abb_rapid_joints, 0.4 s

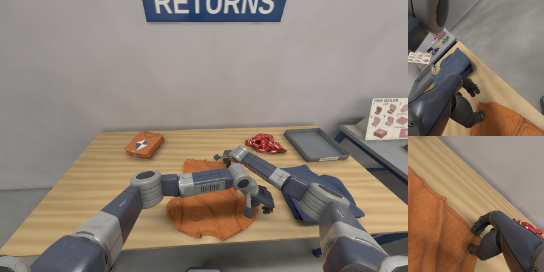R joints 29 58 -86 62 35 -49 42, 640 -140 840, 0 0 -100, 100 8 0, 25, tips 15 27 125, 24 67 126, 6 67 126, -10 40 66, -22 39 60. L joints -12 60 -80 68 72 -52 -22, 361 -232 891, 0 0 -100, 10 100 0, 40, tips 15 -20 124, 23 -74 126, 6 -74 125, -10 -40 66, -21 -39 59. Torso joints 635. Base. Head 0 40. Camera 119 -2 1505, 76 0 -65, 0 -100 0
T_ROB_R: MoveAbsJ [28.7,58.0,-85.6,62.4,35.3,-48.7,41.7], vmax, fine, tool0;
T_ROB_R: g_MoveTo 25.5;
T_ROB_R: Set_thumb [15.2,26.5,124.6];
T_ROB_R: Set_index [23.7,66.8,126.0];
T_ROB_R: Set_middle [6.1,67.1,125.7];
T_ROB_R: Set_ring [-9.8,40.4,66.5];
T_ROB_R: Set_little [-21.6,39.4,59.6];
T_ROB_L: MoveAbsJ [-11.5,60.2,-80.2,68.5,71.7,-52.3,-22.4], vmax, fine, tool0;
T_ROB_L: g_MoveTo 39.8;
T_ROB_L: Set_thumb [15.1,-19.6,124.0];
T_ROB_L: Set_index [23.3,-74.4,125.9];
T_ROB_L: Set_middle [6.4,-74.5,125.1];
T_ROB_L: Set_ring [-9.6,-40.3,65.8];
T_ROB_L: Set_little [-21.4,-39.2,59.2];
Set_torso [634.8];
Set_base [0.0,0.0,0.0];
Set_head [-0.1,40.1];

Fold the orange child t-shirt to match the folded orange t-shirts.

T_ROB_R: MoveAbsJ [28.7,57.9,-85.7,62.3,35.1,-48.6,41.8], vmax, fine, tool0;
T_ROB_R: g_MoveTo 8.5;
T_ROB_R: Set_thumb [15.3,34.0,124.1];
T_ROB_R: Set_index [23.8,54.8,125.6];
T_ROB_R: Set_middle [6.1,57.7,125.3];
T_ROB_R: Set_ring [-10.6,40.0,65.8];
T_ROB_R: Set_little [-21.4,39.5,59.5];
T_ROB_L: g_MoveTo 39.7;
T_ROB_L: Set_thumb [15.3,-19.6,123.9];
T_ROB_L: Set_middle [6.4,-74.5,125.0];
T_ROB_L: Set_ring [-9.7,-40.3,65.6];
T_ROB_L: Set_little [-21.1,-38.6,59.7];
Set_base [0.0,-0.1,0.0];
